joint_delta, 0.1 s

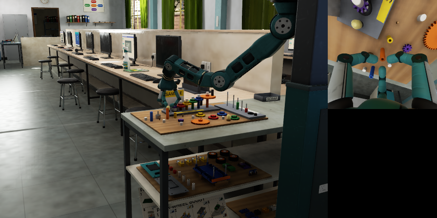R joints -36 41 70 -24 -79 -144, 562 295 845, 0 0 -100, -100 5 0, 24, tips 0 -20 137, 17 10 137, -18 10 136. Torso joints 612. Base. Camera -960 968 1241, 89 -38 -24, -40 -92 0

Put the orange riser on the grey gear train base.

R500493484498521510499t500502500i499499500m501500500 B500500500
